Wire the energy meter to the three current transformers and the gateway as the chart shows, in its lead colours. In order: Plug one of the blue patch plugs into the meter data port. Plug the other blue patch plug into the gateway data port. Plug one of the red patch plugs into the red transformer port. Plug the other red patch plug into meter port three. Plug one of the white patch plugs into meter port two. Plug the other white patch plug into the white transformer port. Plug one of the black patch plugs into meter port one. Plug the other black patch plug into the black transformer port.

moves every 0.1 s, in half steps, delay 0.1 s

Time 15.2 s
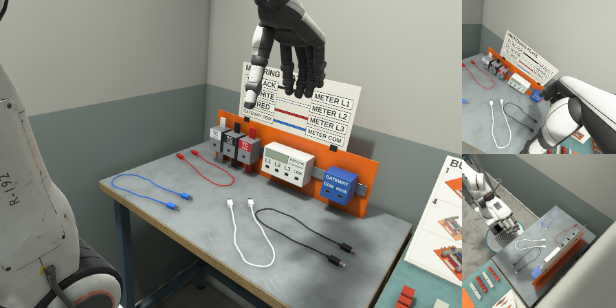C525 R527545420500600500563500577136t521485675i530648677m506649678r482650673l460647646e445502313

hold
B501504500
B503514500
R498500501 B505528500
R496500505 B508541500
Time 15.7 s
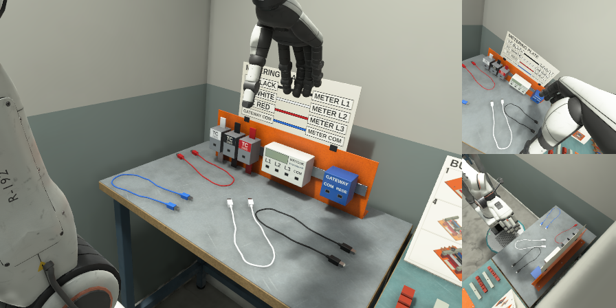C525 R525545423500600501563500577136t521485675i530648677m506649678r482650673l460647646e444502315

B510551501
B511556501
B511559500
B511557500
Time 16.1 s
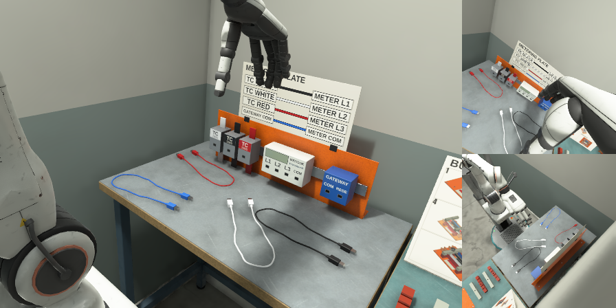C525 R510545441500600500563500578136t521484675i530648677m506649678r482650673l460647646e430502332

B510552501
B508544501
B506533500
B504520500
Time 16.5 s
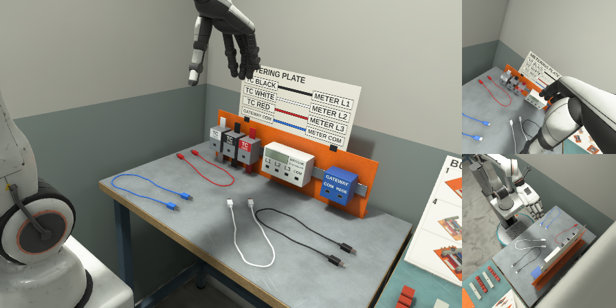C525 R495545459501600500563500578136t521484675i530648677m506649678r482650673l460647646e415502350

hold
hold
hold
hold
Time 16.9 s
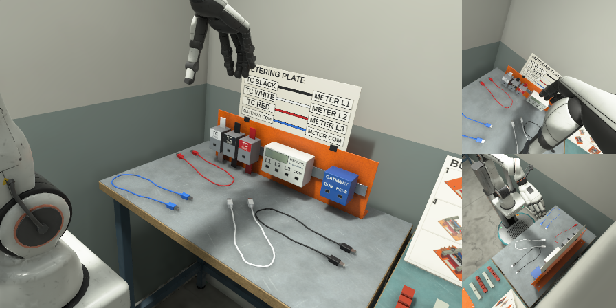C525 R494545460500600500563500578136t521484675i530648677m506649678r482650673l460647646e412502354

hold
hold
hold
hold
E488497
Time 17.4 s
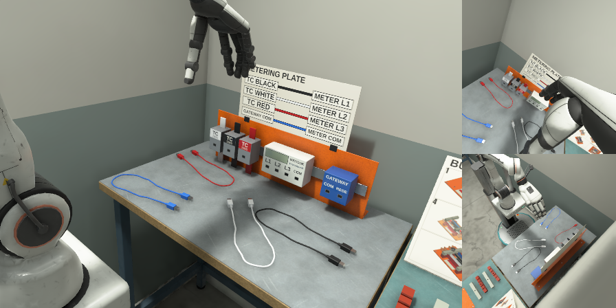C525 R493545461500600500563500578136t521484675i530648677m506649678r482650673l460647646e412502353

E461490
E430482
E406476
E403476
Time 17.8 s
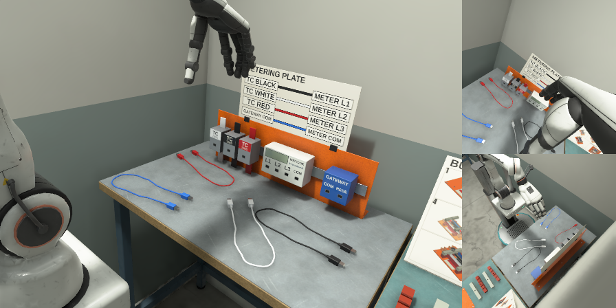C525 R493545461500600500563500578136t521484675i530648677m506649678r482650673l460647646e412502354

E419480
hold
hold
hold
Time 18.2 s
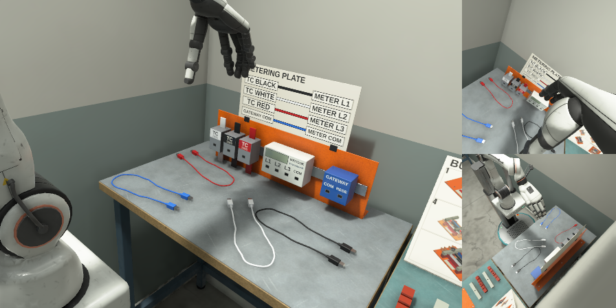C525 R493545461500600500563500578136t521484675i530648677m506649678r482650673l460647646e412502354

hold
hold
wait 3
Ri498500500m500486500r500495501
Ri495500500m500451489r500467498l501482507
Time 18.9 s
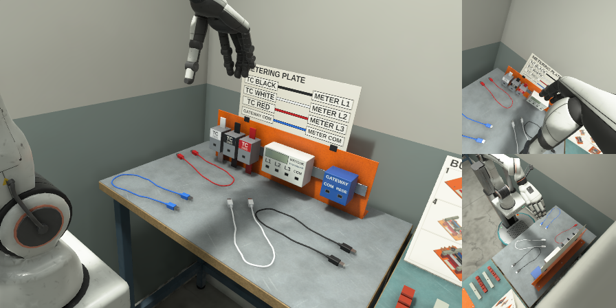C525 R493545461500600500563500578136t521484675i530648677m506649678r482650673l460647646e412502354

Ri493500499m502422457r502419471l506440504
Ri494500499m503432436r503417436l510412472
Rm503464447r503448427l508431436
Rm501491474r501486451l503469440
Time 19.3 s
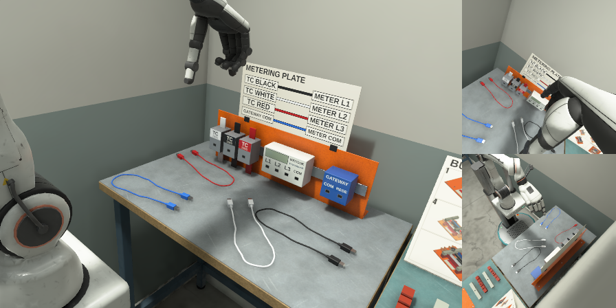C525 R493545461500600500563500578101t521484675i522648676m508565625r484561627l468568636e412502354

Rm500497490r501499482l501498466
Rm500500493r500501496l501501493
Rr500500498l501500497
Rl501500498
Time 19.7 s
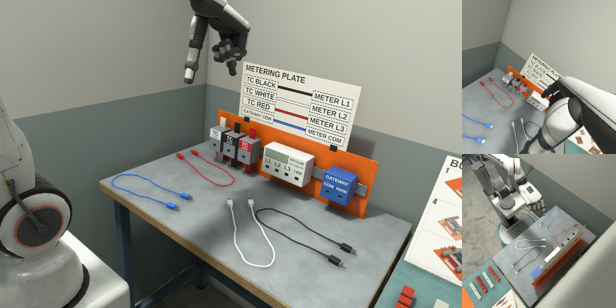C525 R493545461500600500563500578099t521484675i522648676m508561607r486557595l470554588e412502353

Rr500500499
Rl500501498
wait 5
R496512499t500504501i500489502
R490528501500502500500t500509501i500483502
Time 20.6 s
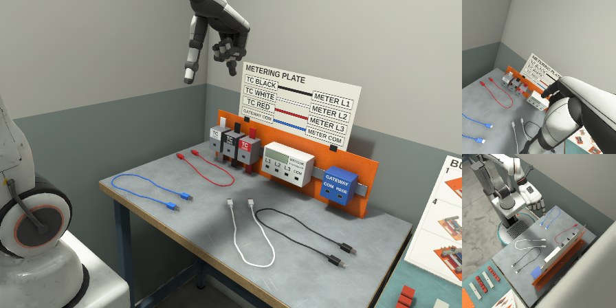C525 R493545461500600500563500578099t521484675i522648676m508562606r486557594l469555585e412502354

R482548502502508501500t500511501i500482501
R478562505502516501500t500513500i500487500
R476570504502526501500t500512500i500487500
R476572504503534502500t500513500i500486500
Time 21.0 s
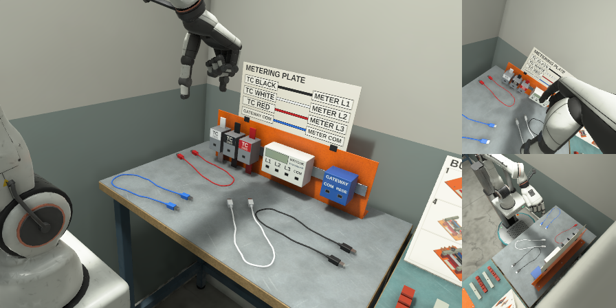C525 R489557462500600501570500571074t522499677i522627678m508562606r486557594l469555585e411502351

R477562502503536502500t500513500i500487497
R482552502503536502500t500512500i500488489
R484546502503536502500t500511500i501488481
R487542501503536502500t500510496i502489483
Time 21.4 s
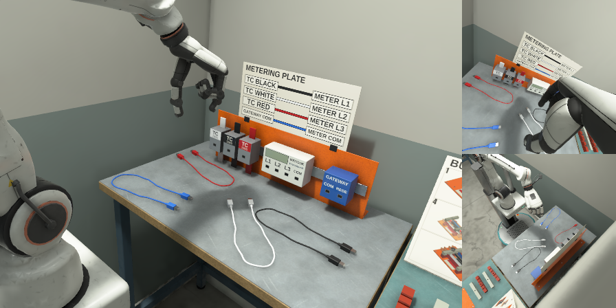C525 R484570463498600504587499550049t522514677i522608670m508562606r486557594l469555585e412503347

R488536500503536502500t500510490i502490490
R488534500503536502500t501511483i502490497
R488534500503536502500i500494499
R490532501504536501500t501508488i500495500
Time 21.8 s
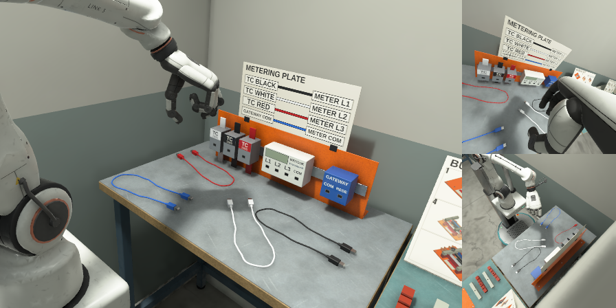C525 R482578463498600508597500524028t523529664i525594657m508562606r486557594l469555585e415502349

R490530501504536501500t501510494i500495500
R490530501504536501500t501509496
R490530501503534499500t501507499
R491528499503536499500t501504500
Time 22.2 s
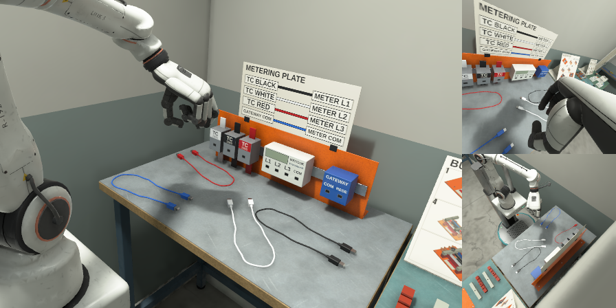C525 R480585464501599512600499496015t524539655i525590657m508562605r486557594l469555585e418501354

R491526499504536501500
R490526501504536501500t500502500
R493526500503536499500t500499499i500498499
R492528502503534499500t500503498i501494498m500500498r500500498l501500498
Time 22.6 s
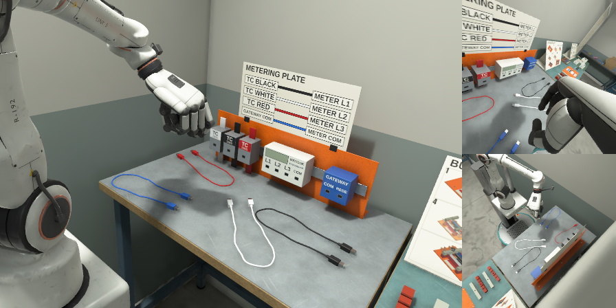C525 R478591464506599515595499468012t524543655i525590657m508562605r486557594l469555585e421501362

R491528499503536499500t500500499i500499499m501500500r500500499l501500500
R491526499503536499500t500504499i500496499m500500499r500500498l501500498
R492526502503534499500t500501501i499502501m500501502r500500501l500500501
R492528502504536498500
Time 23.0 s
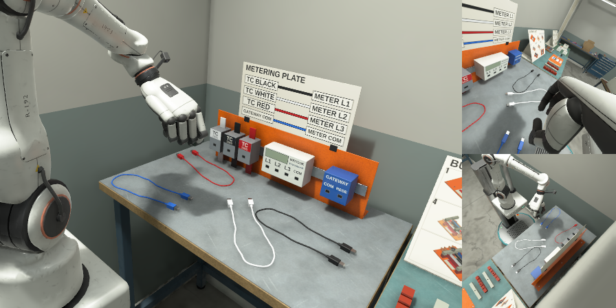C525 R476597465511598515583500444008t524544654i525587656m509561604r486557592l470555584e422501372

R491526499504536498500
R491526499502536497500
R492526502502534497500
R492528502501534498500
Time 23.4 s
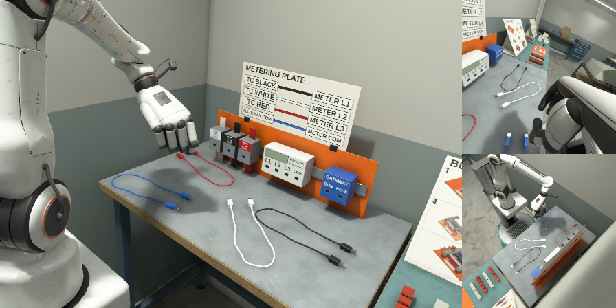C525 R474603465518597514564499423009t524545655i525589657m509562605r486557594l469555585e424502383

R491528499501536498500
R493530500504536498500
R493530500502536497500
R491530499502536497500
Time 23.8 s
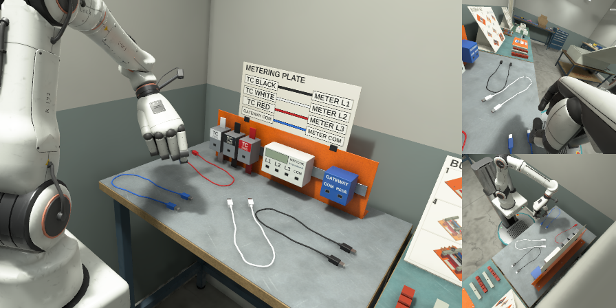C525 R472610465523597510540500408009t524545655i525589657m509562605r486557594l469555585e425505394

R490532501502536497500
R492534502502534497500
R492538502501534496500
R490540501501536496500
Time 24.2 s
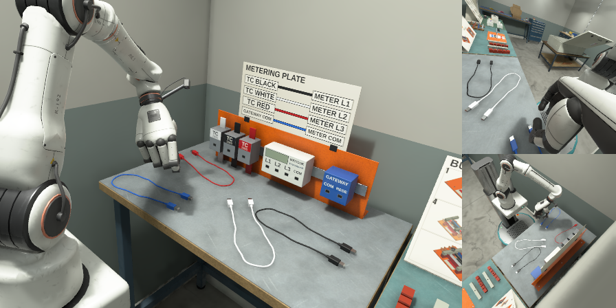C525 R471618466529596504513500401009t524545655i525589657m509562605r486557594l469555585e428510404

R489542502502536497500
R489548502502536497500
R489560502499536497500
R489570502499532497500
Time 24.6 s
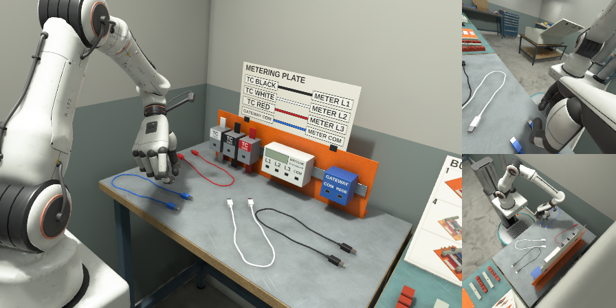C525 R468628467532594495485500401009t524545655i525589657m509562605r486557594l469555585e430516414

R492570502501526498500
R494564498503518499500
R497548498502510501500
R499532497
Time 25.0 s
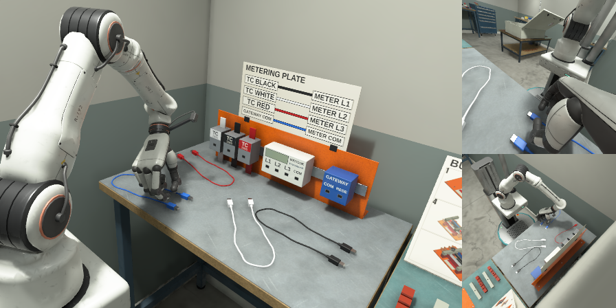C525 R466643467533594488467499406009t524545655i525589657m509562605r486557594l469555585e434525425

R501514498503500502500
hold
R499498497
hold
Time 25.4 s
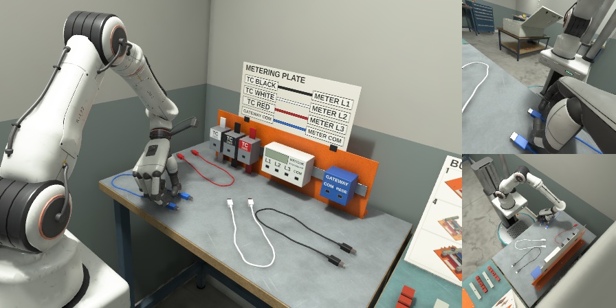C525 R466646467532594488466500406009t524545655i525589657m509562605r486557594l469555585e435527426

hold
hold
R501496496
hold
hold
R501498496
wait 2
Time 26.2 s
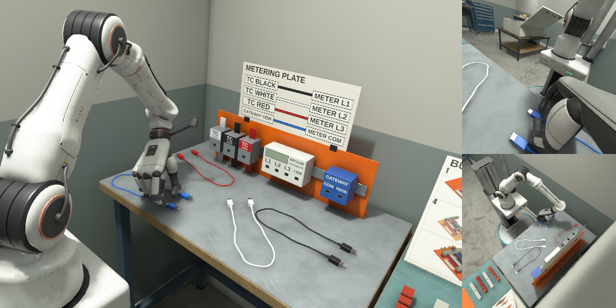C525 R466646467532594488466500406009t524545655i525589657m509562605r486557594l469555585e435526426

R499500497
R496504495500502500500
R495506492500504500500
R497506493
R499508494
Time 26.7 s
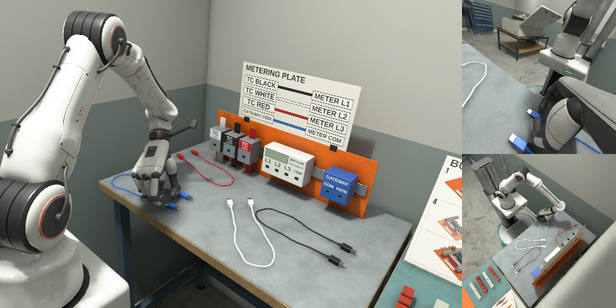C525 R466647466532594488465500406009t524545655i525589657m509562605r486557594l469555585e435526426

R501510496
R499510497
R501508498
R501506498
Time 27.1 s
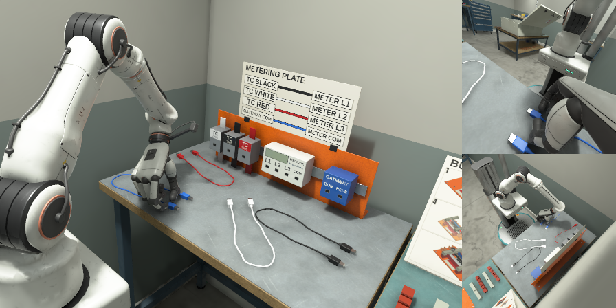C525 R465650466532594487464500407009t524545655i525589657m509562605r486557594l469555585e435527427

R499504497
R499504497
R499504497
R502506497
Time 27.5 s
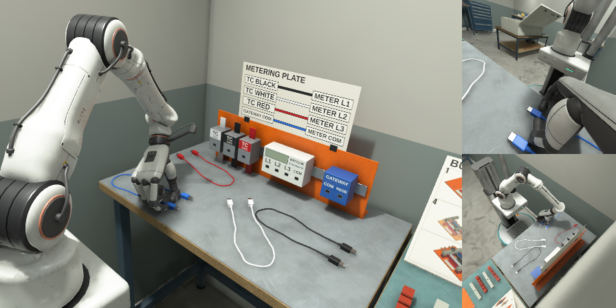C525 R465651466532594488464500407009t524545655i525589657m509562605r486557594l469555585e435528428

R501506498
R499498497
hold
hold
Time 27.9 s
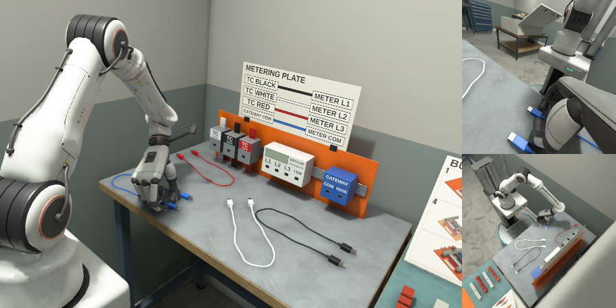C525 R465652466532594488464500407010t525545655i525589657m509562605r486557594l469555585e435528428

R502498497
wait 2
Rt500505500i501495500
hold
Ri501495500
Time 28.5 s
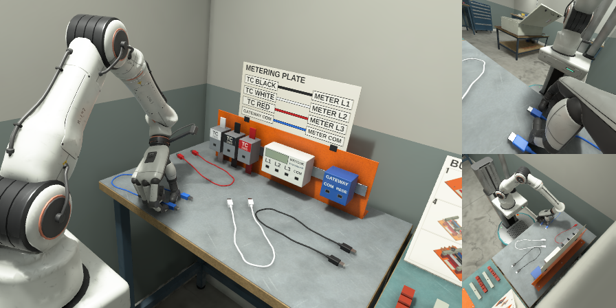C525 R465652466532594488464500407009t524545655i525588657m509562605r486557594l469555585e435528428

Rt500503500i500494500
Rt500498500i500499499
Rt500501499i500497498m500500498r500500498l501500498
Rt501505497i501495496m500499495r500500496l501501496
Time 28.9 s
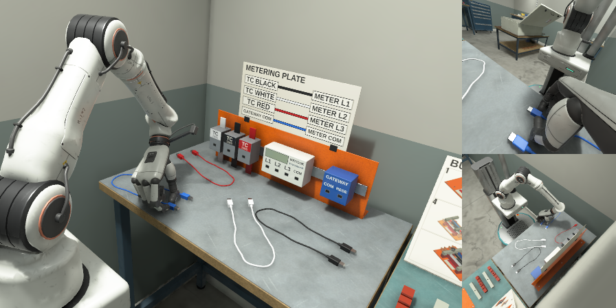C525 R465651466532594488464500407003t524549655i525584657m509562606r486557594l469555585e435528428

Rt501507497i501494497r500500496
Rt501507497i501493498m500500495r500500496l501501496
Rt500504499i500496499m500500495r500500496l501501496
Rt500502500i500498500r500501496
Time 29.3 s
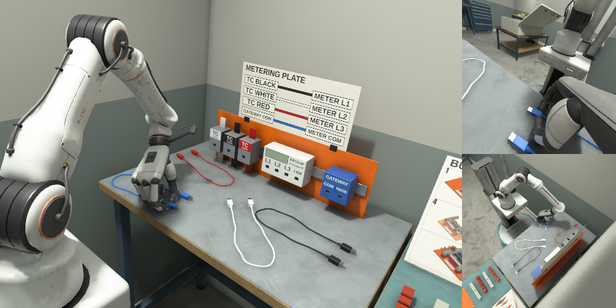C525 R465652466532594488464500407001t525550654i526582656m509561600r486557589l470556581e435528428

Rm500500496r500501496l500501497
Rm500500496r500501496l500501497
R501496498t501504498i501496498m500501496l500501497
R501488498m500501496r500501497l500501497
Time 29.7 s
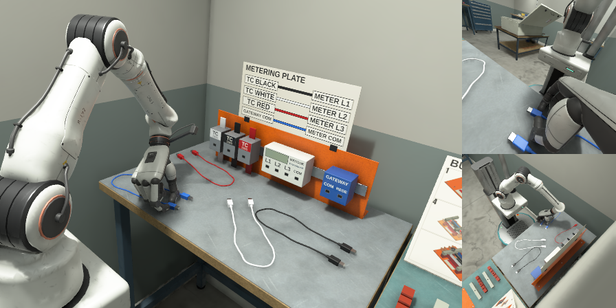C525 R465652466532594488464500407002t524549654i525583657m509562595r486558584l470558576e435528428

R502478497t501506498i501494498m500501497r499502498
R508470495m500501497r499502498l500501498
R519462496500496500500m500501498r499502498
R538450493500490500500i501494497r500502498
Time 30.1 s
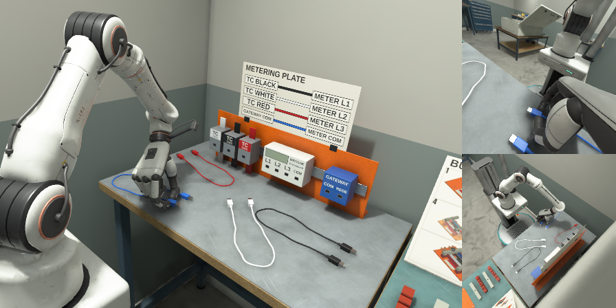C525 R466648466532594488465500407002t524550654i526582657m509563590r486559581l469559573e435526426

R556444491501482498500
R575448491499472497500t501507497i501493496
R581456493498466499500t501508497i501492496
R579466492498466499500t501509496i502491495
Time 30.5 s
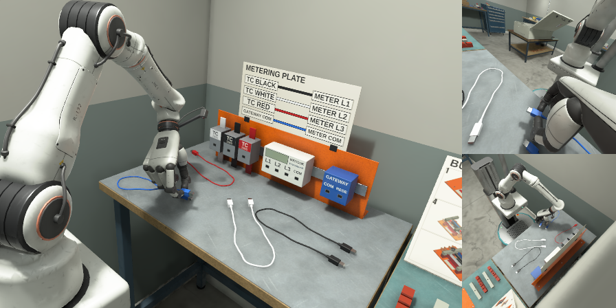C525 R478637465533594493478501402002t524550654i526582657m509564589r486561580l469559572e436521420

R572474492499464497500t502511496i502490495
R566480493498462496500t502512495i502489494
R564484496499464494500
R564486496501464496500
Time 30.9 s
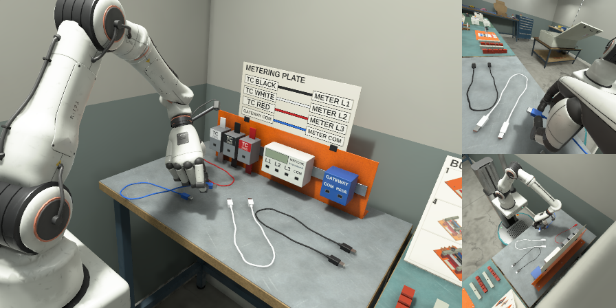C525 R494631464534594502505500400001t524550654i526582657m509564589r486561580l469559572e438517413

R563488495501464498500
R562490497501464498500
R565492499499462497500
R567492500499462497500
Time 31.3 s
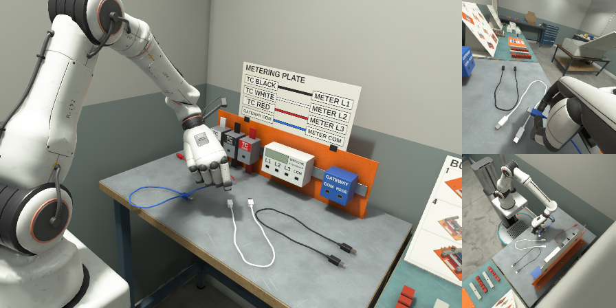C525 R508628465533594511532500405001t524550654i526582657m509564589r486561580l469559572e439513407

R568494501501462498500
R571494501502464497500
R576498504502464497500
R586500511501462498500
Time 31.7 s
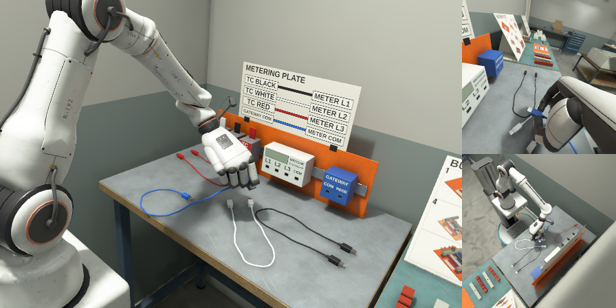C525 R523627466529593520557500418001t524550654i526582657m509564589r486561580l469559572e441511402

R593502515501466498500
R597508520501470498500
R592514527502476497500
R576516530502484497500
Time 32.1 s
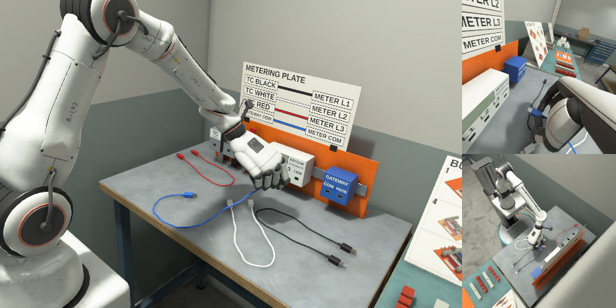C525 R543628470523594527576500435001t524550654i526582657m509564589r486561580l469559572e448513401

R552514529502492497500
R532512523502496497500
R518508516
Rt502510496i502490495
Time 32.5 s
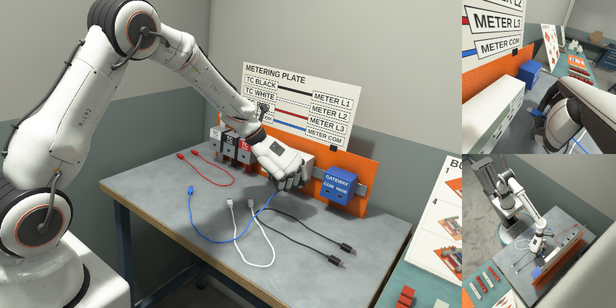C525 R556631476521593529582499442001t524550654i526582657m509564589r486561580l469559572e456518406

Rt502509496i502491496
Rt501505498i501495498m500501499l500500499
hold
hold
